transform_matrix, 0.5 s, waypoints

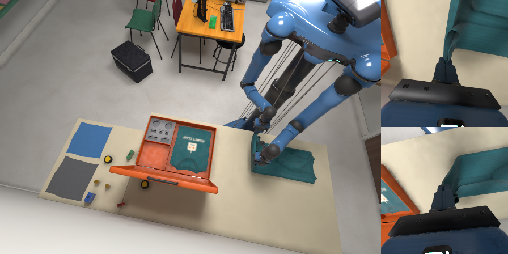R 300 8 200, 15 7 -99, -43 90 0, 4. L 503 104 198, 9 -4 -100, -42 90 -7, 6. Base. Camera 1043 -115 1377, -38 -21 -90, -58 81 5
right matrix: -0.889 -0.432 0.152 0.300 -0.426 0.902 0.073 0.008 -0.169 0.000 -0.986 0.200; gripper: 0.004
left matrix: -0.901 -0.424 0.087 0.503 -0.429 0.903 -0.035 0.104 -0.064 -0.069 -0.996 0.198; gripper: 0.006
base: 0.000 0.000 0.000

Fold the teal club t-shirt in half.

right matrix: -0.889 -0.432 0.153 0.300 -0.426 0.902 0.071 0.008 -0.169 -0.002 -0.986 0.215; gripper: 0.000
left matrix: -0.901 -0.424 0.087 0.503 -0.428 0.903 -0.035 0.104 -0.063 -0.069 -0.996 0.212; gripper: 0.007
